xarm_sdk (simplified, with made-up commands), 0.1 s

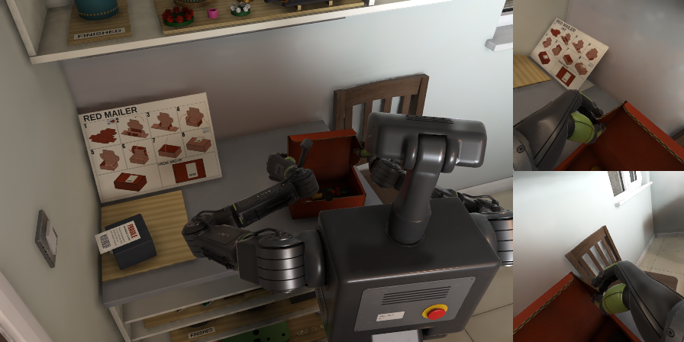R 560 -105 945, 74 46 -50, 53 -85 1, 0, tips 18 41 123, 28 55 125, 7 53 124, -10 41 57, -22 41 51. L 554 123 944, 77 -40 -50, -47 -88 -1, 0, tips 16 -40 124, 23 -54 126, 3 -51 123, -10 -43 56, -22 -42 51. Base. Camera -445 299 1794, 75 -6 -66, -11 -99 -3
right.set_servo_cartesian([559.9, -105.4, 945.1, 178.7, -60.0, 33.3])
right.set_gripper_position(0)
right.move_thumb(18.0, 40.6, 123.3)
right.move_index(27.9, 55.4, 125.0)
right.move_middle(6.7, 52.9, 124.2)
right.move_ring(-10.2, 41.4, 56.7)
right.move_little(-21.6, 40.8, 51.3)
left.set_servo_cartesian([554.5, 122.8, 943.8, -179.0, -60.3, -28.7])
left.set_gripper_position(0)
left.move_thumb(15.7, -39.9, 123.5)
left.move_index(22.7, -54.0, 126.0)
left.move_middle(2.7, -50.8, 123.5)
left.move_ring(-10.1, -42.9, 55.9)
left.move_little(-22.0, -42.3, 50.9)
base.move(0.0, 0.0, 0.0)

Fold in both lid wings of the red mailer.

right.set_servo_cartesian([557.5, -97.8, 945.4, 178.8, -60.0, 34.0])
right.move_thumb(19.5, 70.1, 107.2)
right.move_index(19.9, 36.3, 116.0)
right.move_middle(4.7, 37.2, 114.5)
right.move_ring(-10.5, 41.6, 56.6)
right.move_little(-21.5, 41.6, 50.3)
left.set_servo_cartesian([555.0, 116.6, 944.1, -179.8, -59.9, -28.8])
left.move_thumb(17.1, -71.8, 106.6)
left.move_index(18.9, -33.1, 115.8)
left.move_middle(5.2, -38.7, 116.5)
left.move_ring(-10.2, -43.1, 55.8)
left.move_little(-21.7, -42.3, 50.7)
base.move(0.0, -0.1, 0.0)
